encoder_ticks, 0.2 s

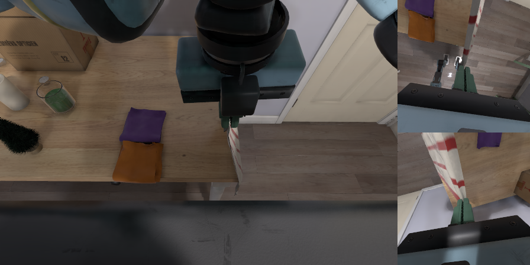R joints 118 10 -73 59 80 -91 -132, 652 -43 1106, 26 16 -95, -4 99 16, 2. L joints 126 8 -77 113 102 -95 107, 330 -45 1106, 8 -8 -99, -1 -100 8, 2. Torso joints 438. Base. Head 0 58. Camera 165 0 1335, 53 0 -85, 0 -100 0
3394,2159,1214,2722,2959,1016,542,2,3486,2138,1177,3329,3212,962,3260,2,438,0,0,2048,2047,2712

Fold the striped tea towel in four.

3389,2125,1220,2698,2951,1035,548,0,3477,2187,1183,3373,3221,955,3261,0,438,0,0,2048,2047,2712
